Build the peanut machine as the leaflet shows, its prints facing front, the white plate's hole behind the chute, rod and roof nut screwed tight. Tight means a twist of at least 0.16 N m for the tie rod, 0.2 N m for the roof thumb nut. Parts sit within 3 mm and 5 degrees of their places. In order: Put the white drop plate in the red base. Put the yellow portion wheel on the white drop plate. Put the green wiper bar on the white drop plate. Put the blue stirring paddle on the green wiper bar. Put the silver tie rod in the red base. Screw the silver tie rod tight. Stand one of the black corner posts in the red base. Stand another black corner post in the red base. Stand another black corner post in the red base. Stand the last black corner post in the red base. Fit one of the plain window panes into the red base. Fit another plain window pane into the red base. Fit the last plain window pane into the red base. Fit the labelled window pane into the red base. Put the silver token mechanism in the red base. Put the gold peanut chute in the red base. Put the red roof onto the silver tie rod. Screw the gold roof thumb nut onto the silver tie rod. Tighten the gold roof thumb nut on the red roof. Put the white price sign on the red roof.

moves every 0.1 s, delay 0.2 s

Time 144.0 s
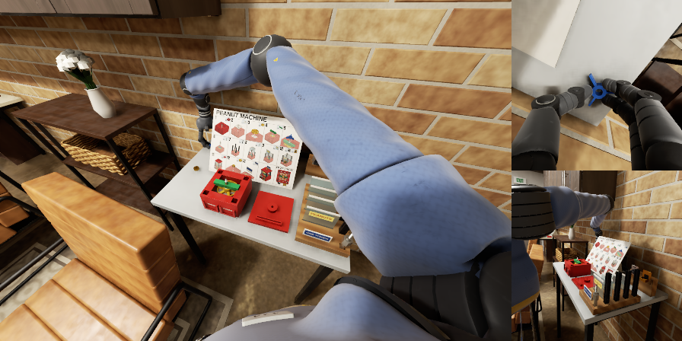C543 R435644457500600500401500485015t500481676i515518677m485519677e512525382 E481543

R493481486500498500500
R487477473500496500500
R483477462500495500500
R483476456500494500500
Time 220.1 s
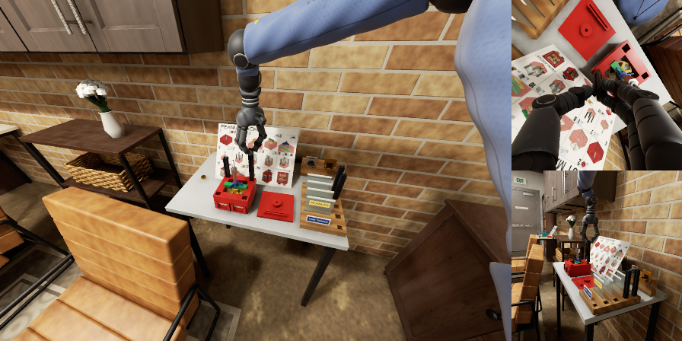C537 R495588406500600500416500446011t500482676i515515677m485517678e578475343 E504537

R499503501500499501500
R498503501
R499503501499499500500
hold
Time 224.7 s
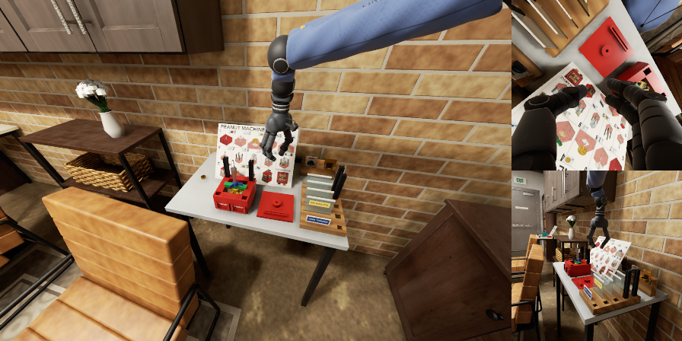C537 R529593401499600501416499446031t500473676i515526678m485526678e609477333 E504537

R550505491e544505476
R550506491e544507475
R551506492500501500500e542507474
R550505492e540507472
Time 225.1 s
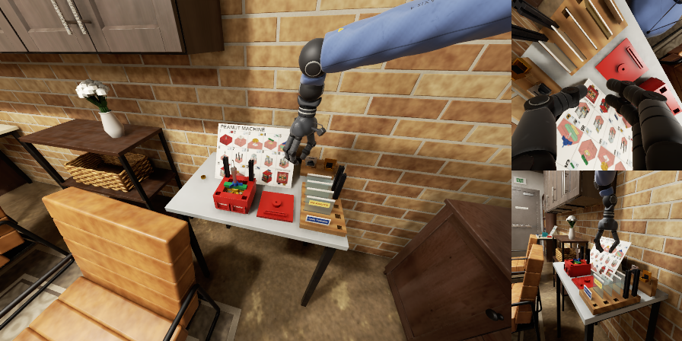C537 R549595398499600501416499446031t500473676i515526678m485526678e626478324 E504537

R550504491500501499500e538508472
R549504491e536509473
R546503493500501499500e534509473
R540503494e529509476
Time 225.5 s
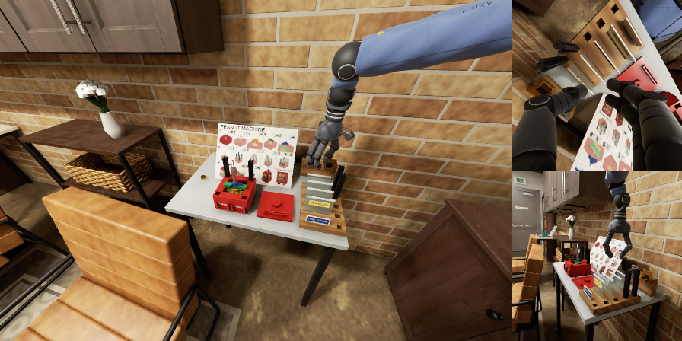C537 R575598394499600501415499447031t500473676i515526678m485526678e641481313 E504537

R533503495e524509480
R524503496e519507484
R516502498
R508501499500501499500
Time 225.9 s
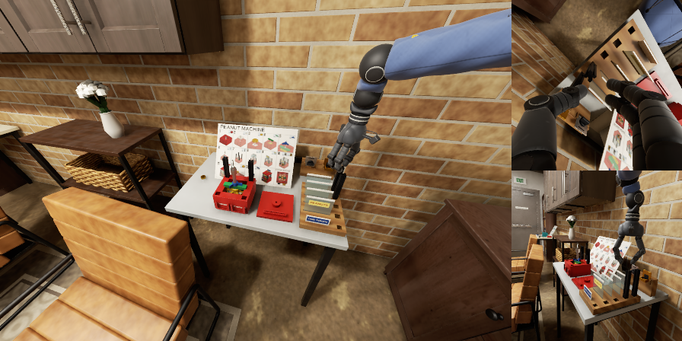C537 R590599392499600501415499448031t500473676i515526678m485526678e650484306 E504537

hold
hold
hold
hold
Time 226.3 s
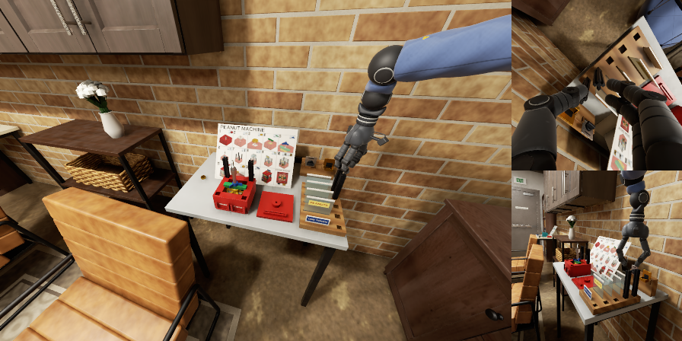C537 R592600391499600501414500449031t500473676i515526678m485526678e651484305 E504537

R499509501
R499518501
R499521501499501500500
R499519501e510518503
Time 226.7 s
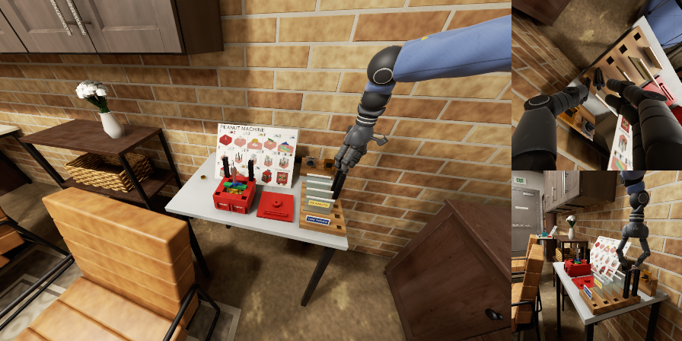C537 R592602391499600501414500449031t500473676i515526678m485526678e652486306 E504537

R499516501e513521501
R499512500e513520499
R499506500e510513497
R499502501
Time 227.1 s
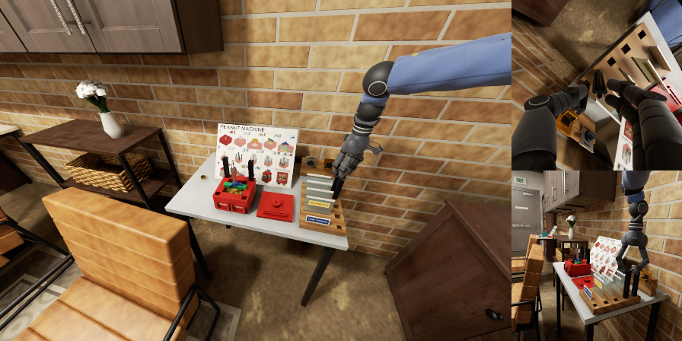C537 R592610391499600500414500449031t500473676i515526678m485526678e654492309 E504537

hold
hold
Rt500503500i500497500m500496500
Rt500510500i500489500m500489500
Rt500510500m500489500
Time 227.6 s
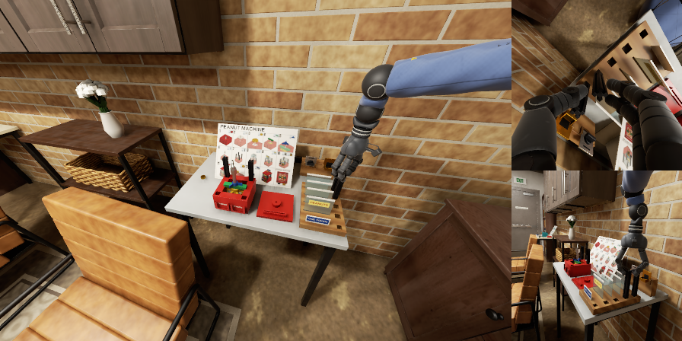C537 R592611391499600501414500449031t500473676i515526678m485526678e654493309 E504537

Rt500501500i500499500m500498500
Rt500507498i500495498m500494498
Rt500514494i500490496m500489495
Rt500516494i500488496m500488495
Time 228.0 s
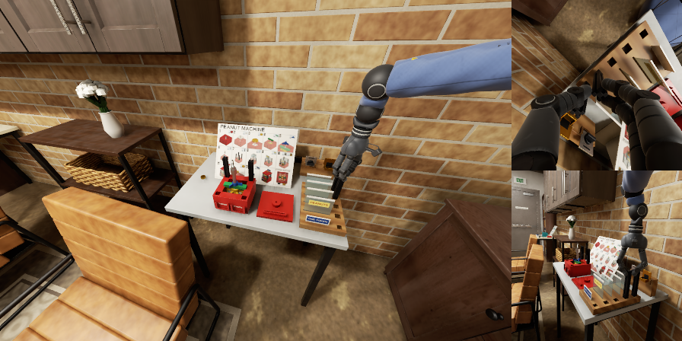C537 R592611391499600501414500449015t500480676i515518677m485518678e654493309 E504537

Rt500513495
Rt500514495m500488496
R499498500t500514494i500489496
R499489500m500487496
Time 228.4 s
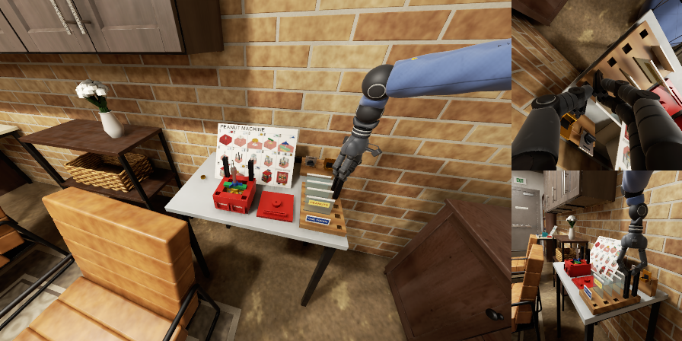C537 R592611391499600501414500449011t500483675i515516677m485517677e654493309 E504537

R499479500
R499473498500498500500t500515494i500488496m500487495
R498469495500495500500
R495462491500491499500t500516493m500486494e501482482
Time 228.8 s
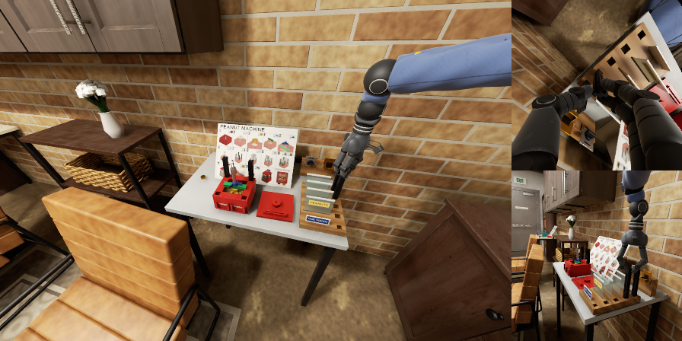C537 R592605391499600501414500449011t500483675i515516677m485517678e654490306 E504537

R490456488499488499500i500488495e498477481
R478456488499484500500e494478486
R467462489499482500500e489479492
R457471493499481499500e484481501
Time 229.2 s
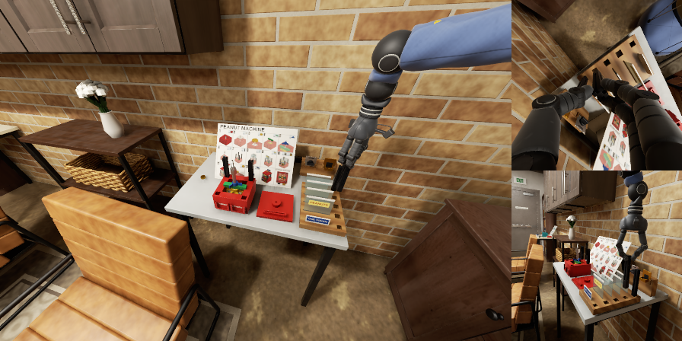C537 R589587387499600501423500437011t500483675i515516677m485516678e651480301 E504537

R451480496499482500500e480484507
R447489498499483500500e478487512
R446494499500483500500e478490514
R444498501500484500500e477493517
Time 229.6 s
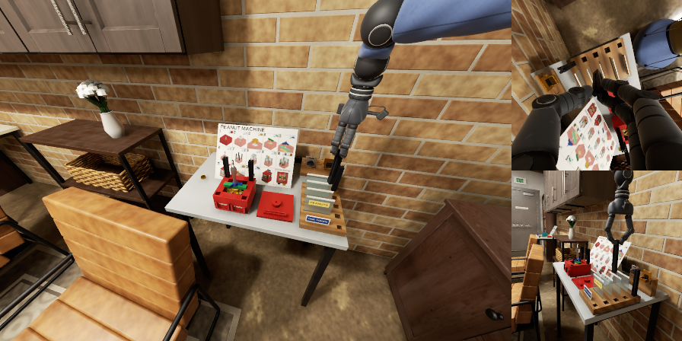C537 R571575383500600501443500418011t500483675i515516677m485516677e640471305 E504537

R444502501499485501500e476495518
R445504502499485501500e475496518
R445504503500485501500e475497518
R445505502500485501500e474499518
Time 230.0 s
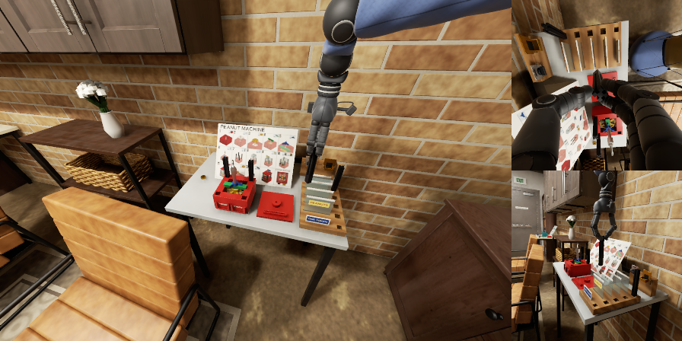C537 R547575383500600500465500406011t500483675i515516677m485516677e624466315 E504537

R445506502500485501500e473500518
R446506503500485501500e471500517
R445506503500485501500e470499516
R445507502500485501500e469500515
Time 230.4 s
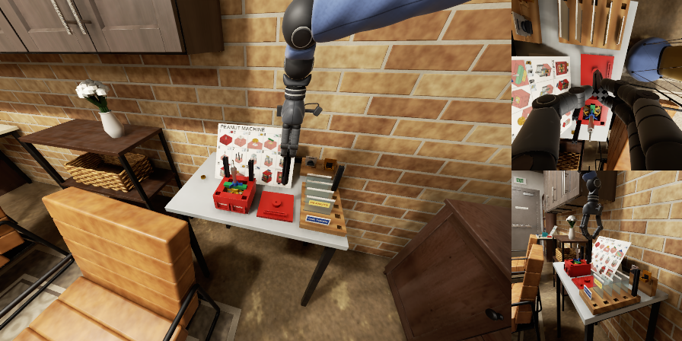C537 R523577383500600500488500401011t500483675i515516677m485516677e606464324 E504537

R445506502501484501500e468500514
R445506502501484501500e466500512
R445505502500484501500
R446505502500483501500
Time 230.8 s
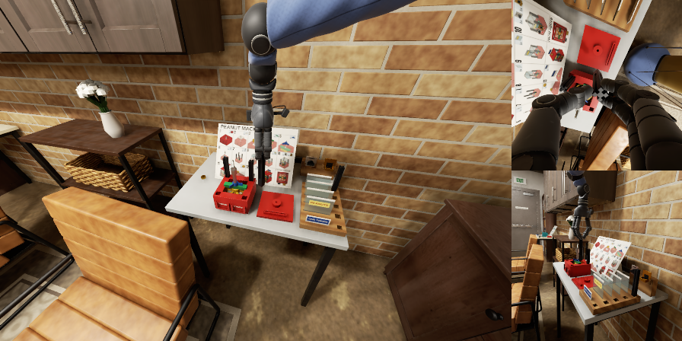C537 R496580383500600500515500401011t500483675i515516677m485516677e586464332 E504537

R446505503500483501500
R447506503500484500500e462501506
R449507503501485500500e463500504
R455507503501487501500e471502503
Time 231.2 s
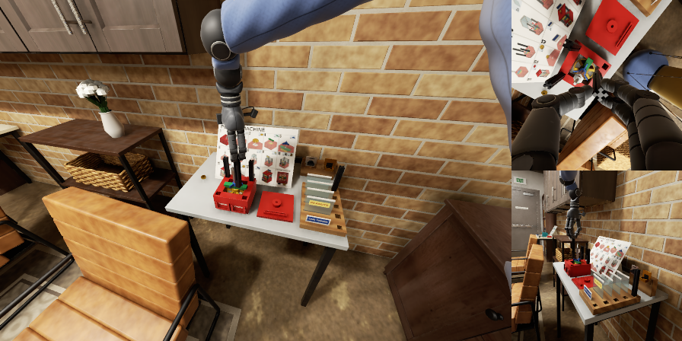C537 R475582384500600499537500407011t500483675i515516677m485516677e565464336 E504537

R465508503500490501500
R481513502500494501500
R494515502
R500511501
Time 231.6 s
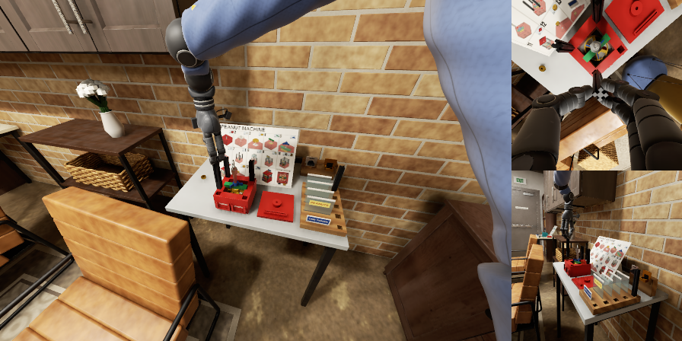C537 R458585384500600500553500415011t500483675i515516677m485516677e552466338 E504537

hold
hold
hold
hold
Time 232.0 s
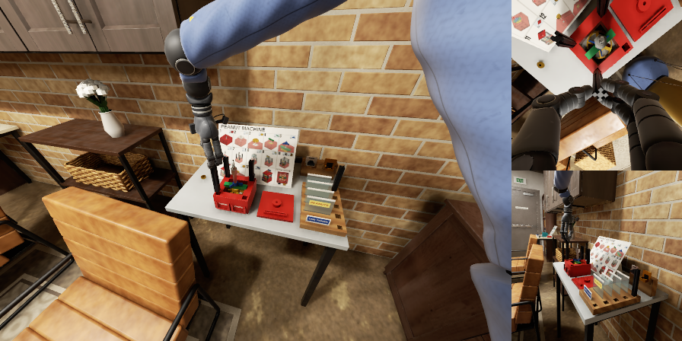C537 R457588384499600500553500415011t500483675i515516677m485516677e552468339 E504537

hold
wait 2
R499501502
hold
hold
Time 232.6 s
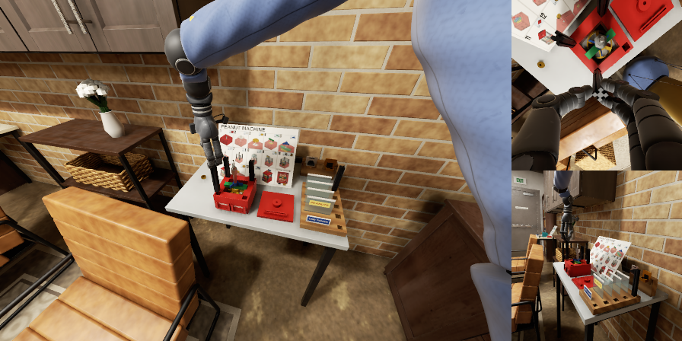C537 R458588384499600500553501415011t500483675i515516677m485516677e552468339 E504537

hold
R498502502
R498503502499499499500
R499504502498498499500
R499504502
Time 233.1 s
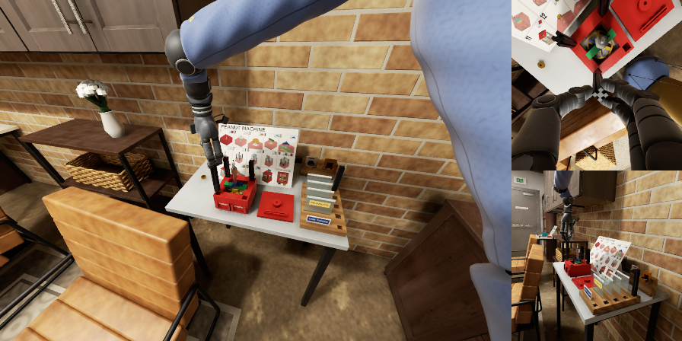C537 R457589385500600500554500416011t500483675i515516677m485516677e551468339 E504537

R499504503499499499500
R499503502
hold
R499501501
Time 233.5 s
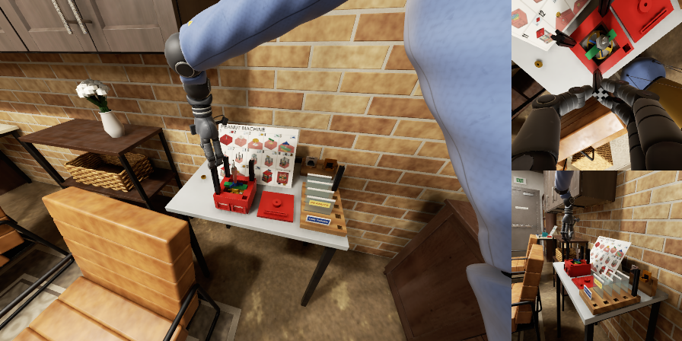C537 R457590385501600498555498417011t500483675i515516677m485516677e550469340 E504537

hold
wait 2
R499502501499500500500
R499504501499500501500
R500505501
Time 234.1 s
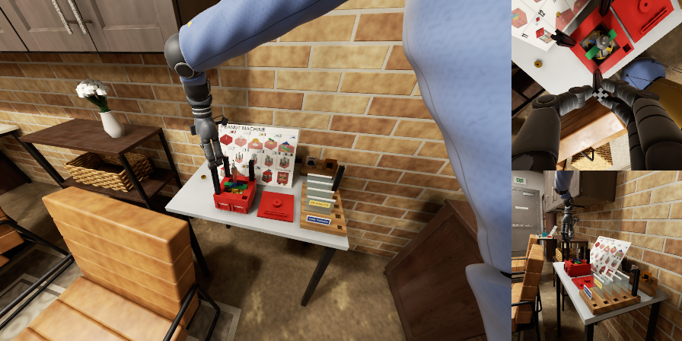C537 R457591385501600497555497417011t500483675i515516677m485516677e550469340 E504537

R500505500
R498505500
R498504501
R499503501
